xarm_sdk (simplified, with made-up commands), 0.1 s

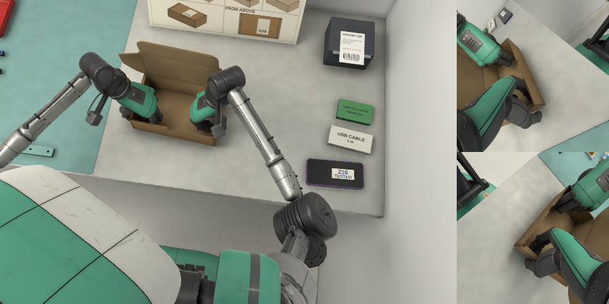R 480 -106 824, 4 -40 -92, -3 92 -40, 11, tips 18 33 123, 22 60 124, 6 58 124, -10 43 56, -22 41 51. L 470 96 824, 3 24 -97, 2 97 24, 33, tips 15 -23 124, 24 -71 125, 6 -71 125, -10 -40 66, -21 -39 59. Base. Camera 49 -169 1829, 34 2 -94, 14 -99 3
right.set_servo_cartesian([480.4, -105.6, 824.2, -156.6, 1.6, -177.7])
right.set_gripper_position(97)
right.move_thumb(18.3, 33.1, 123.2)
right.move_index(22.2, 59.9, 124.3)
right.move_middle(5.9, 58.1, 123.6)
right.move_ring(-10.0, 42.8, 55.9)
right.move_little(-22.2, 41.3, 51.0)
left.set_servo_cartesian([470.5, 96.3, 824.1, 166.1, 1.2, 178.7])
left.set_gripper_position(290)
left.move_thumb(15.1, -23.1, 124.2)
left.move_index(23.8, -70.5, 125.0)
left.move_middle(6.2, -71.3, 125.5)
left.move_ring(-9.6, -40.0, 65.8)
left.move_little(-21.4, -38.8, 59.3)
base.move(0.0, 0.0, 0.0)

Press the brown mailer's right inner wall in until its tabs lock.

right.set_servo_cartesian([480.2, -105.0, 829.3, -162.5, 1.5, -177.8])
right.set_gripper_position(224)
right.move_thumb(16.3, 24.1, 123.2)
right.move_index(22.2, 69.9, 124.3)
right.move_middle(5.9, 68.1, 123.6)
right.move_ring(-9.9, 42.8, 58.9)
right.move_little(-22.2, 41.3, 53.0)
left.set_servo_cartesian([470.5, 96.4, 824.0, 166.1, 1.2, 178.7])
left.set_gripper_position(289)
left.move_thumb(15.3, -22.4, 124.3)
left.move_index(23.8, -70.6, 124.9)
left.move_middle(6.2, -71.2, 125.5)
left.move_ring(-9.3, -39.4, 66.0)
left.move_little(-21.1, -38.8, 59.3)
base.move(-0.1, -0.2, 0.0)
